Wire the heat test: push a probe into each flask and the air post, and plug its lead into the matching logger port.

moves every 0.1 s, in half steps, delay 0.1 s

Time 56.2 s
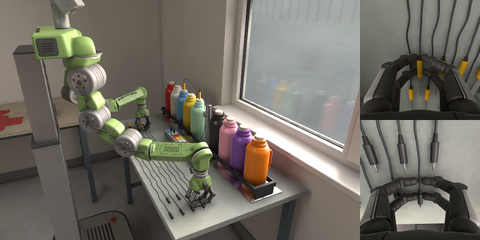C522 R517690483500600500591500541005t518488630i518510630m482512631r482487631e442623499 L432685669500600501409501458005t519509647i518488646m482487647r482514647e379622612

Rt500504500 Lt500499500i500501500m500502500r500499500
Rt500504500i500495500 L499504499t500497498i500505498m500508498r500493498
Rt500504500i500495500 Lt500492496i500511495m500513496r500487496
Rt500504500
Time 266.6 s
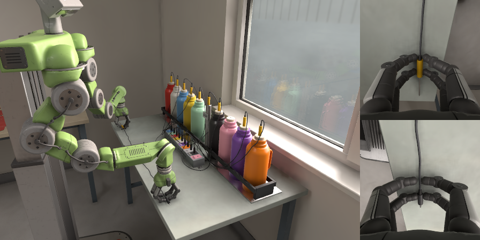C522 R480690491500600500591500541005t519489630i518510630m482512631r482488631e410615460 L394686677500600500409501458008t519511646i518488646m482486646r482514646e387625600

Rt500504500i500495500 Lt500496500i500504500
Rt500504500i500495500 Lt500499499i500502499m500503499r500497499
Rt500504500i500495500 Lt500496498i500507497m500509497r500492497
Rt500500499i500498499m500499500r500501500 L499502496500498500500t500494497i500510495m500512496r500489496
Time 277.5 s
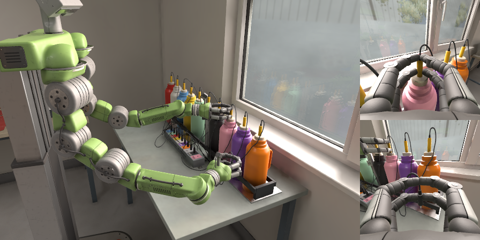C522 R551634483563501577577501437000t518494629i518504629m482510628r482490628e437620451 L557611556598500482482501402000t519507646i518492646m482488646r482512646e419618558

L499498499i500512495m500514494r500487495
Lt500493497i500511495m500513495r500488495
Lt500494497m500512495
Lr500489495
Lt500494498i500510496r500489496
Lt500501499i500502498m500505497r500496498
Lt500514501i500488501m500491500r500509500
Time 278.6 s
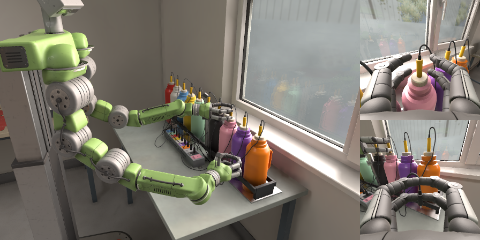C522 R551635482563501577577501437000t518494629i518504629m482510628r482490628e437620451 L557611555598501482482502402041t519529647i518472647m482472647r482528646e419618558

Lm500499500
R496498504 L494498503
R491500520500498500500 L477496505
R487504541500494500500 L457494511
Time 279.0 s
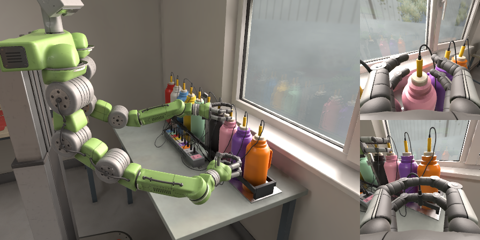C522 R550635483563501577577501437000t518494629i518504629m482510628r482490628e437620452 L557611556598501482482501402046t519531647i518469647m482469647r482531646e419618558

R478506566500492500500 L439494520500502500500
R472508586500490500500 L427494534500504500500
R470510596500488500500 L421496551499508499500
R471510597500488500500 L420498561499512499500
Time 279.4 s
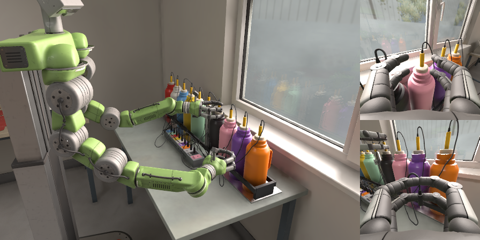C522 R546636498558501581581501442000t518494629i518504629m482510628r482490628e434621455 L543610561598502480480502402046t519531647i518469647m482469647r482531646e408620559

R470512596500488500500 L421500568499512499500
R470510596500488500500e498500521 L421502568500512500500
R470510596500488500500e501498521 L420500566500512500500
R470510593500488500500e504498521 L418500568499512499500
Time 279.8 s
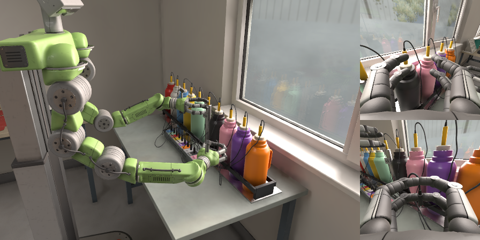C522 R539639520551501586586501449000t518494629i518504629m482510628r482490628e432622460 L526610575596501472472501404046t519531647i518469647m482469647r482531646e398624560

R470510593500488500500 L418502568499514499500
R471510594500488500500 L420500569499514499500
R470512596500486500500 L420500569500512500500
R470512593500488500500 L424500565500512500500
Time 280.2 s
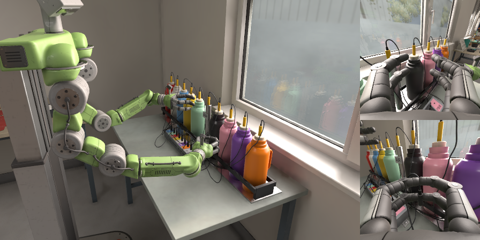C522 R533642541543501590590501457000t518494629i518504629m482510628r482490628e433622464 L508611589593500463463500407046t519531647i518469647m482469647r482531646e393624562

R470514590500488500500 L437500553500510500500
R469518583500488500500 L453500537500508500500
R468534564500492500500 L474500519
R467550543499496501500
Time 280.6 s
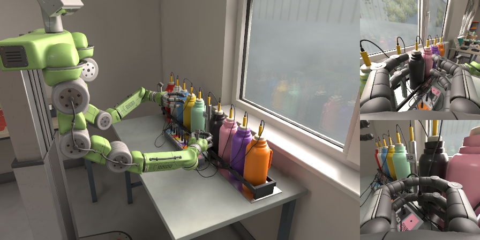C522 R526646560535501594594501465000t518494629i518504629m482510628r482490628e436623471 L496611599591501458458500409046t519531647i518469647m482469647r482531646e392624565

R473556521 L499498499
R480554505
R486548500
R492538500
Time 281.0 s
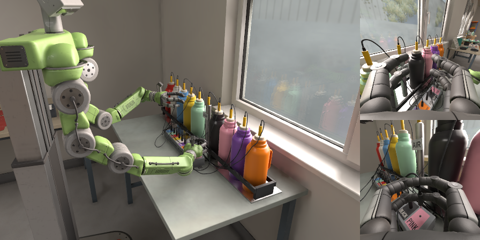C522 R521658564534502594594502466000t518494629i518504629m482510628r482490628e437626473 L496611599590501457457500410046t519531647i518469647m482469647r482531646e392624566

R497520500
R499506499
R499498499
hold
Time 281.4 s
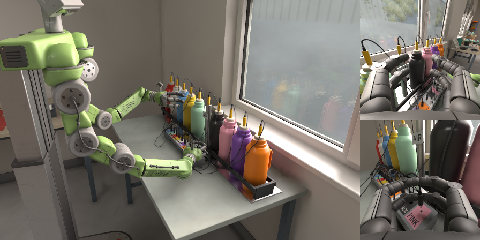C522 R521662565534502594594502466000t518494629i518504629m482510628r482490628e438627474 L496611599590501457457500410046t519531647i518469647m482469647r482531646e392624566

hold
hold
R499498496 L500498497
L501498496
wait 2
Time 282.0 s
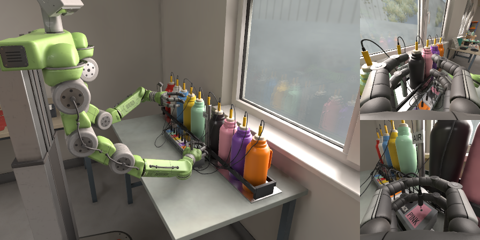C522 R521662564534502594594502466000t518494629i518504629m482510628r482490628e437627474 L496611599590501457457500410046t519531647i518469647m482469647r482531646e393624566

hold
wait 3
R500506497
R500514497
R500518497
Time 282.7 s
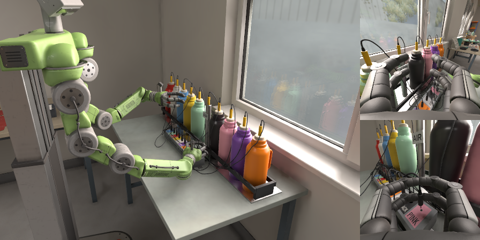C522 R521662564534502594594502466000t518494629i518504629m482510628r482490628e438627474 L496611599590501457457500410046t519531647i518469647m482469647r482531646e393624566

R499514496
R497508497
L497498497
hold
